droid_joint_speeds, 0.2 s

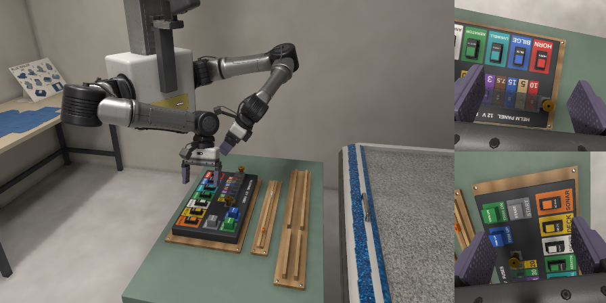R joints 107 36 -115 113 -96 84 133, 502 -195 179, 16 -27 -95, -85 -52 0, 85. L joints 105 26 -114 108 -44 64 -87, 390 28 188, -50 -29 -82, -51 86 1, 94. Torso joints 361. Base. Camera 1185 -758 705, -64 63 -44, 71 70 -2

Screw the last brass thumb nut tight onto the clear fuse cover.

[0.02, 0.04, -0.03, 0.02, -0.05, 0.05, 0.07, 0.00, -0.01, 0.00, -0.01, 0.00, -0.03, -0.03, -0.01, 0.00, 0.007, 0.000, 0.000, 0.00]
